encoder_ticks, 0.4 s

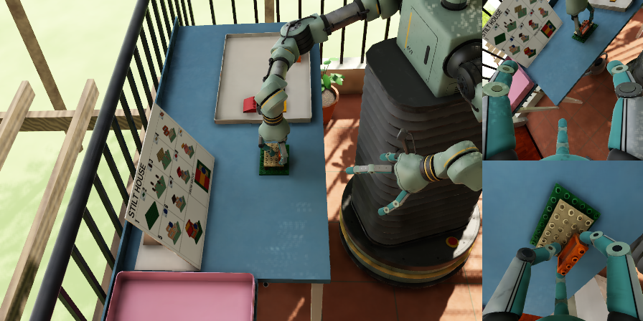R joints 76 5 -82 70 -141 111 45, 544 18 59, -2 1 -100, -95 30 2, 46, tips 0 -12 147, 38 17 148, -36 16 148. L joints -10 67 42 129 -108 94 -131, 386 367 278, 57 -51 -64, -68 -73 -2, 142, tips 0 82 147, 71 -41 147, -71 -41 147. Torso joints 303. Base. Camera 805 1111 1332, -9 -65 -76, -97 23 -9
2908,2109,1115,2842,449,3312,2555,46,0,-12,147,38,17,148,-36,16,148,1934,2809,2529,3510,822,3122,554,142,0,82,147,71,-41,147,-71,-41,147,303,0,0,2048

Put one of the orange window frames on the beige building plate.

2906,2109,1113,2843,445,3310,2559,74,0,-12,147,57,28,147,-56,28,147,1933,2808,2531,3511,822,3123,553,142,0,82,147,71,-41,147,-71,-41,147,303,0,0,2048
